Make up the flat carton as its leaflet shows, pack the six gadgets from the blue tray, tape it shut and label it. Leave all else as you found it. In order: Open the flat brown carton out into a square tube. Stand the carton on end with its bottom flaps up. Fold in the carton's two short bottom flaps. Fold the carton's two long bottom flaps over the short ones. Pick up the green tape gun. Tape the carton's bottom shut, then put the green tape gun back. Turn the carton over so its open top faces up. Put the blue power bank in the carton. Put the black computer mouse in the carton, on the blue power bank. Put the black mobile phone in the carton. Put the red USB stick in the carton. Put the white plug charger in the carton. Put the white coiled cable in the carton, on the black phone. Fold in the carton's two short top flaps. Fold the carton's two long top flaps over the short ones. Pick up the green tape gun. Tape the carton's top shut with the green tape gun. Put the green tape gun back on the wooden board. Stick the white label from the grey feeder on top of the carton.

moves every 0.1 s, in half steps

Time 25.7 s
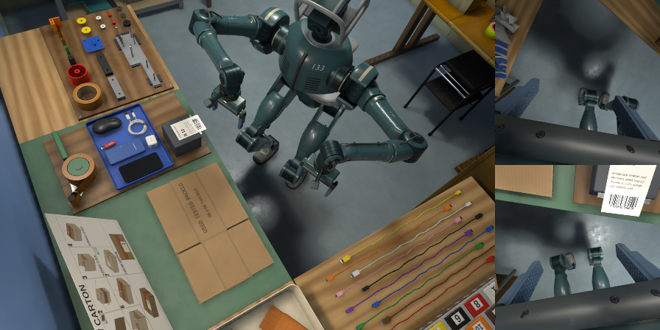C561 R511772447501600500422501563110e483729517 L587786391500600499422500562110e660743409

hold
R500498500 L500498500
R500490500e500490500 L500490500e500490500
R500478500e500478500 L500478500e500478500
R500468500e500468500 L500468500e500468500
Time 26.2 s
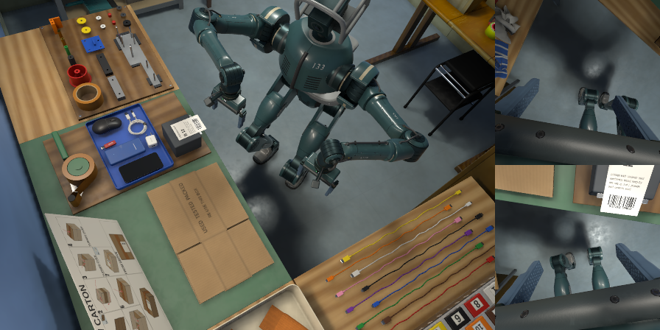C561 R511770447501600500422501563110e483727517 L587784391500600499422500562110e660741409

R500462500e500462500 L500462500e500462500
R500454500e502456499 L500454500e500458500
R500448500e502456499 L500448500e498456501
R500454500e502458499 L500454500e500458500
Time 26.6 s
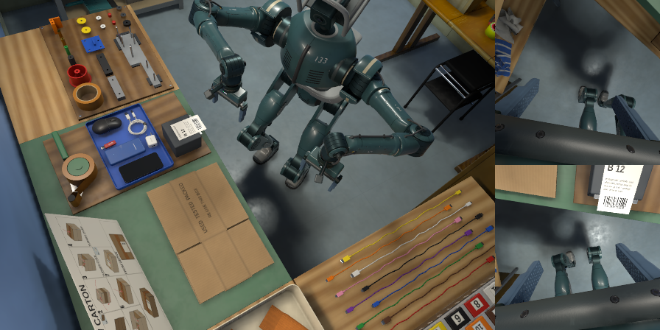C561 R511760447501600500422501563110e483718517 L588773391500600499422500562110e660732409

R500460500e500460500 L500460500e500460500
R500464500e500462500 L500464500e500462500
R500464500e500464500 L500464500e500462500
R500464500e500464500 L500464500e500464500
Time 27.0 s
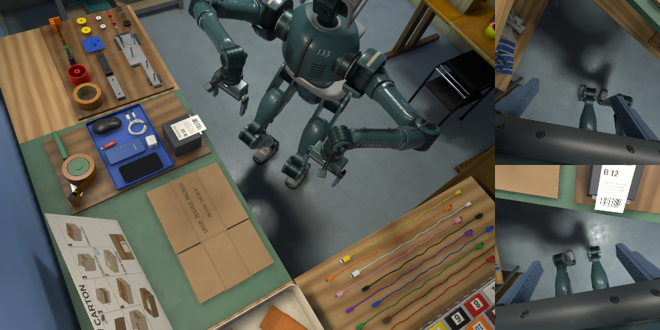C561 R511751447501600500422501563110e483710517 L588765391500600499422500562110e660723409

R500464500e500462500 L500464500e500464500
R500464500e500462500 L500464500e500464500
R500464500e500462500 L500464500e500462500
R500462500e500464500 L500464500e500462500
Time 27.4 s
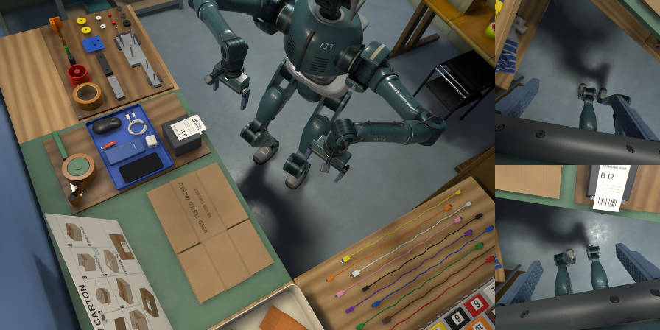C561 R511743447501600500422501563110e483701517 L587757391500600499422500562110e660715409

R500464500e500464500 L500464500e500464500
R500464500e500464500 L500462500e500464500
R500464500e500464500 L500464500e500464500
R500464500e500464500 L500464500e500464500
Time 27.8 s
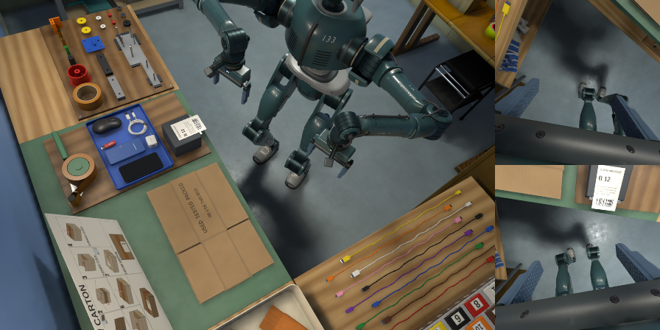C561 R511735447501600500422501563110e483694517 L588749391500600499422500562110e660707409

R500464500e500464500 L500464500e500464500
R500464500e500464500 L500464500e500464500
R500464500e500464500 L500464500e500464500
R500464500e500464500 L500462500e500464500
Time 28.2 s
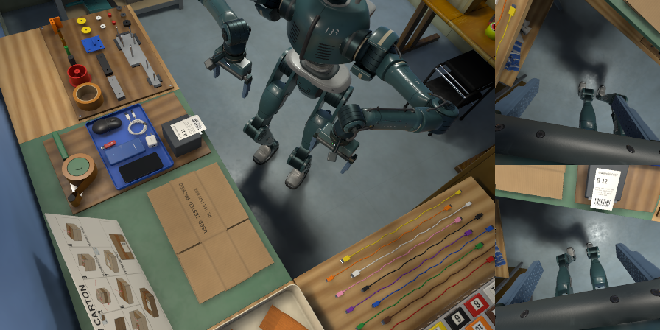C561 R511727447501600500422501563110e483686517 L588741391500600499422500562110e660699409

R500466500e500464500 L500466500e500464500
R500464500e500464500 L500466500e500464500
R500464500e500464500 L500464500e500464500
R500466500e497466499 L500466500e500466500
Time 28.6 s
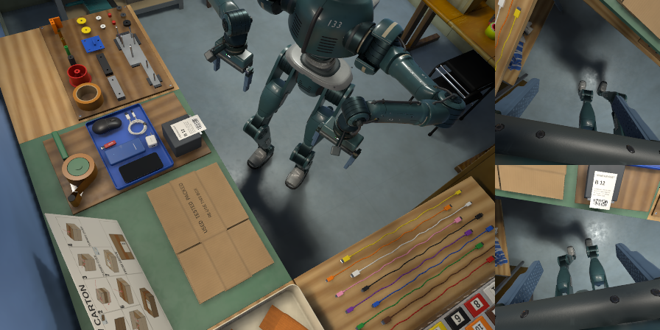C561 R511719447501600500422501563110e483678517 L588733391500600499422500562110e660691409

R500474500e496466500 L500474500e502466499
R500484500e498476501 L500484500e502476499
hold
hold
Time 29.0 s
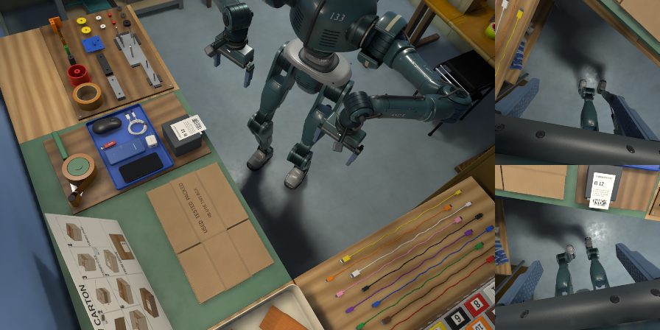C561 R511716447501600500422501563110e483673517 L588730391500600499422500562110e660687409

hold
hold
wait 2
B501502498
B503506496
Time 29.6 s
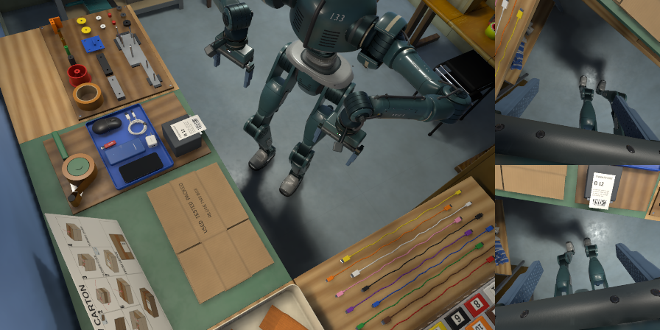C561 R511716447501600500422501563110e483673517 L587729391500600499422500562110e660687408

B505510494
B506514491
B508518488
B510521486
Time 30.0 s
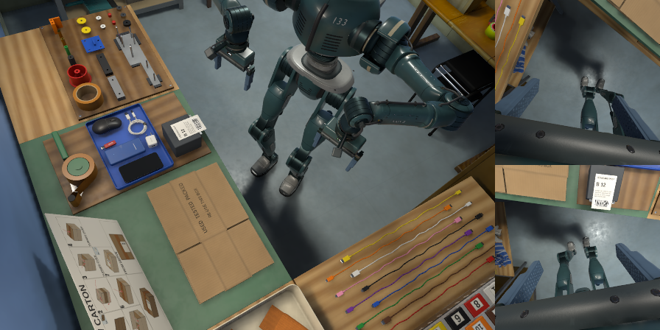C561 R511716444501600500424501565110e486673514 L587729386500600499423500564110e660687401

B512524484
B513527482
B514529480
B515532478
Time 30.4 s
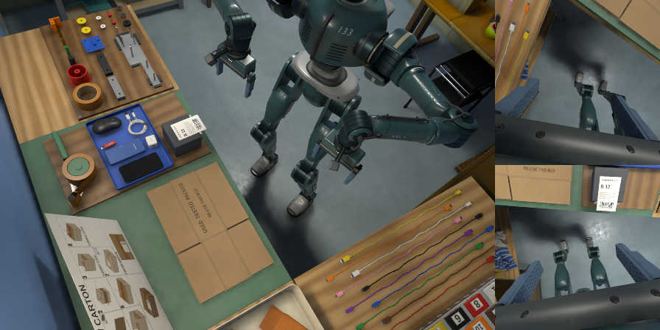C561 R512716437501600500428501569110e490673509 L584729375500600499427500568110e659687386

B516534477
B518536476
B518537475
B519537474
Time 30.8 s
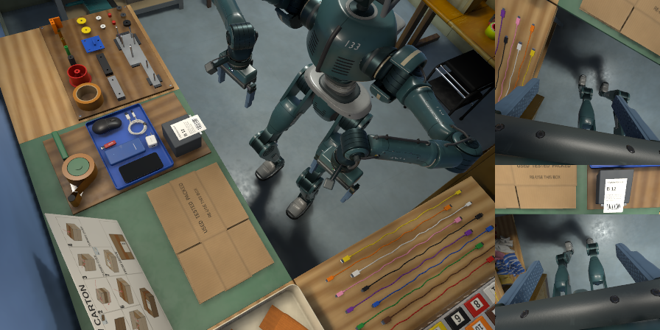C561 R513716428501600500433501574110e497673501 L581729361500600499432500573110e655687367

B519538474
B519538474
B518538474
B518537475
